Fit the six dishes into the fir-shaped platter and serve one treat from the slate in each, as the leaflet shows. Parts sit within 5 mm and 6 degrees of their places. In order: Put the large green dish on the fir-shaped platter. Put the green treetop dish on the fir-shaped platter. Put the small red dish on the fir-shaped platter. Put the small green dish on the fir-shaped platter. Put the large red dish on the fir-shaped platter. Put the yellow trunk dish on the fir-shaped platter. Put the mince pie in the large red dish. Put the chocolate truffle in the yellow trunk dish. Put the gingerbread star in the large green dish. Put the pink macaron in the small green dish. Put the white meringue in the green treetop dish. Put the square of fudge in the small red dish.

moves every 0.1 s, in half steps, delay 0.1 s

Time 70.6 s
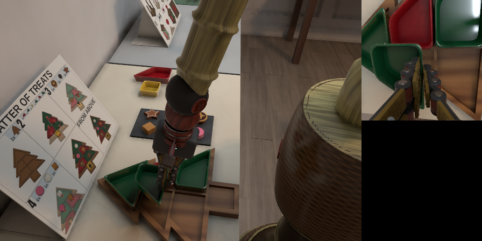C540 R493650368483598505597518482003e547486374

R506512483
hold
hold
hold
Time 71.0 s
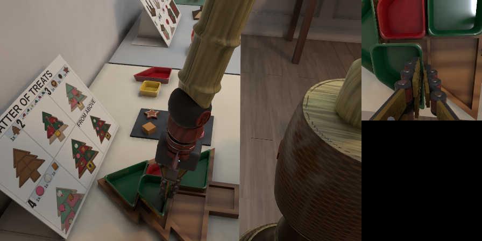C540 R493652366483599503597517483003e545487372

hold
hold
hold
R501498503
R501496503499500502500
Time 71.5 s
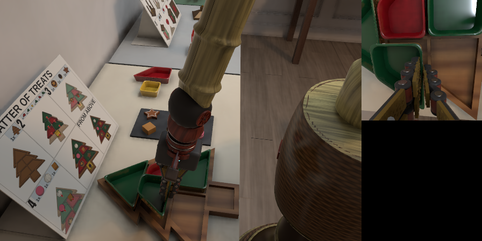C540 R493652366483599504597517483003e545487372

hold
hold
hold
R504510497500498496500
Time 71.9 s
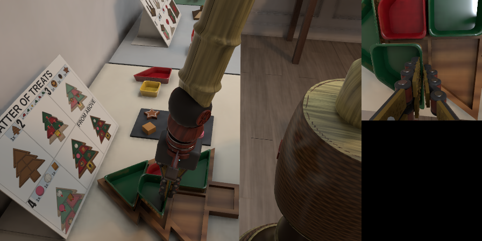C540 R493652366483598503597518483003e546487373

R505524496499498493500
R504534497
R500532500
R504524502
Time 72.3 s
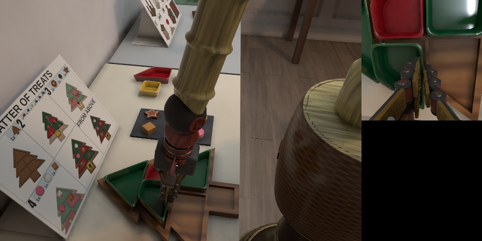C540 R493658365487599503598514483003e539492372

R504512502
R502502501
R502502501
hold
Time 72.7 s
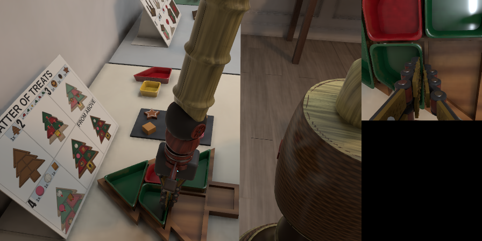C540 R493661366485599502598515483003e539494372

hold
R502496501500500500500
hold
hold
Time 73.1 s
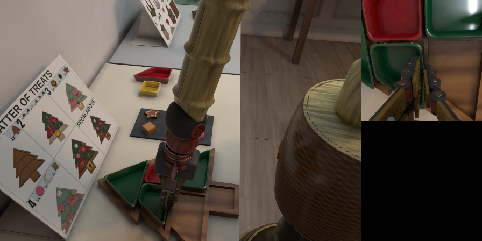C540 R493661366486599502598514483003e539494372

hold
R504496502
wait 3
R503496499500500500514
hold
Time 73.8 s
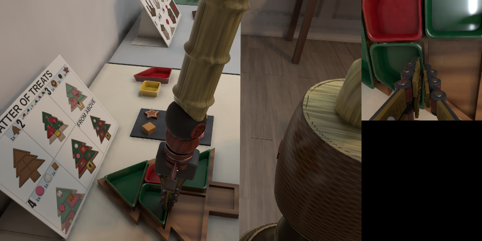C540 R493661366486599502598514483003e539494372

hold
hold
hold
R504498502
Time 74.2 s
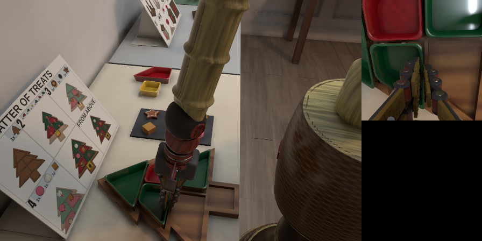C540 R493660365486599502598514483013e539494372

hold
hold
R504494502
R502482501503500499500
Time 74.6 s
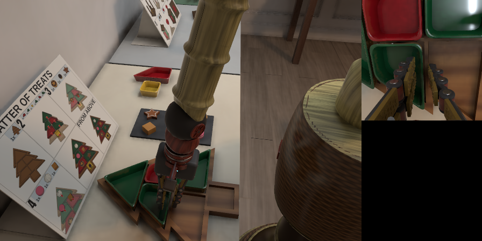C540 R493660366486599502598514483020e539494372

R502466505
R497442528500496500500
R497432559499490497500
R493448593498480495500
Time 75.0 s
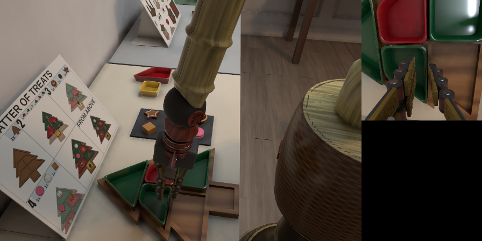C540 R492648374487599502599513489020e542485377

R490472616499472493500
R487488630499466493500
R488494633501460494500
R490498634502458492500
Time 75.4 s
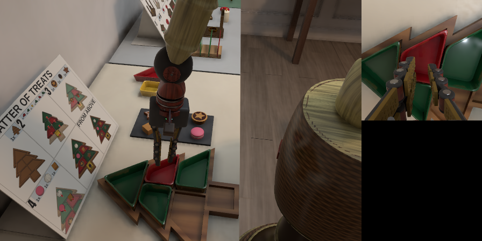C540 R490647398491600499599509512020e541483395

R490496634504460493500
R489498636504460493500
R489498636504458493500
R489498636505458494500
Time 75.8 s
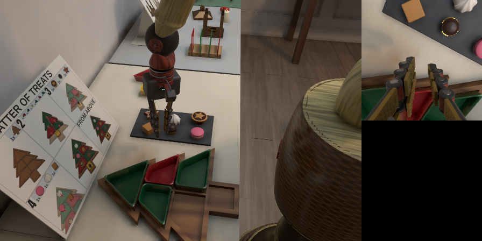C540 R486646431498600498589503545020e540487412

R489496636505460494500
R489498636505460494500
R488498638507458495500
R488498638507458495500
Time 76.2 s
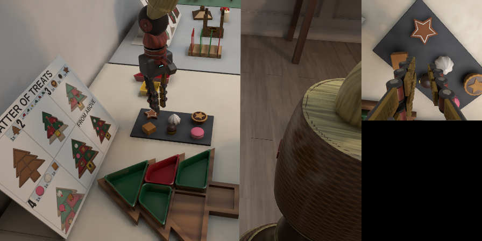C540 R483646460502600501571498570020e539493427

R486496637509460496500
R486498637509460496500
R489498636508458497500
R489498636508458497500
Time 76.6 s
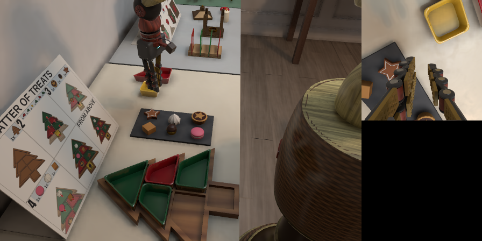C540 R480646486504600505550493586020e538502440

R487500635510460498500
R487504622510460498500
R491510601510462498500
R495514567507472499500
